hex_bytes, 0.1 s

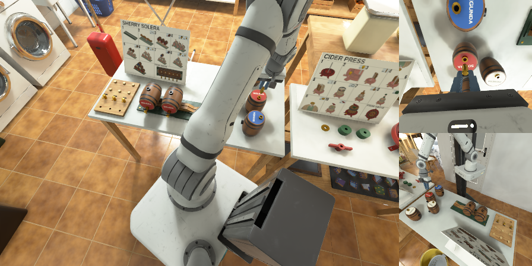R 305 629 603, 3 98 20, -99 1 14, 14. Base. Head -55 61. Camera 833, 0 87 49, 100 0 0

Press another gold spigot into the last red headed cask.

808801825800800800FFF800800800800800
